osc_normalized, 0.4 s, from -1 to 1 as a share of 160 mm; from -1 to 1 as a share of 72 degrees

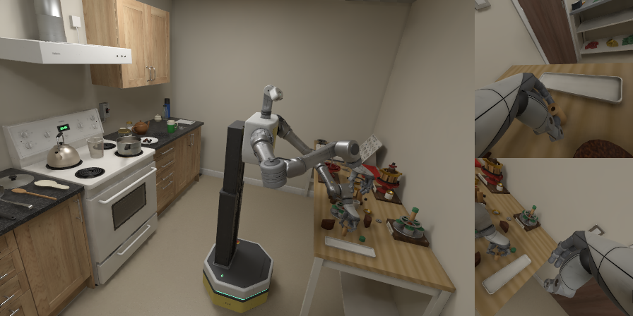R 588 -390 1242, 0 0 -100, 96 30 0, 33, tips 15 26 134, 25 75 135, 7 75 135, -11 43 71. L 642 -176 884, -14 -14 -98, -71 71 0, 12, tips 16 -31 122, 18 -71 123, 7 -47 80, -11 -44 71. Base. Camera 287 -1555 1772, -22 90 -37, 96 28 9

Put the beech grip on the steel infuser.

[0.000, 0.000, 0.000, 0.000, 0.000, 0.000, 0.37, 0.000, 0.000, 0.000, 0.000, 0.000, 0.000, 0.000, 0.000, 0.000, 0.000, 0.000, 0.000, 0.000, 0.042, 0.077, 0.000, 0.000, 0.003, 1.00, 0.001, -0.057, -0.016, 0.005, 0.051, -0.022, 0.000, -0.002, -0.030, 0.000, 0.001, -0.027, 0.000, 0.000, 0.000]
